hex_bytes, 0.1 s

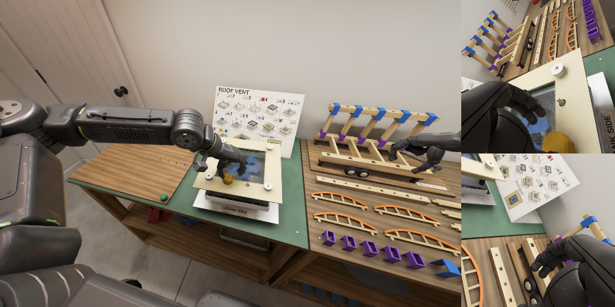R 478 307 292, 2 100 -1, -34 2 94, 40, tips 12 13 104, 20 66 105, 5 66 106, -8 34 56, -18 33 50. L 2 367 308, 0 100 2, -95 1 -31, 43, tips 13 -11 105, 20 -67 106, 5 -67 105, -8 -34 52, -18 -34 47. Base. Camera 540, 0 68 73, 100 0 0

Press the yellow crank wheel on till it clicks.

8008008008008008008298008008008008008008008008008008008008008008008027C680780080080075A8008008008008008008008008008017FE80C800800800800800800
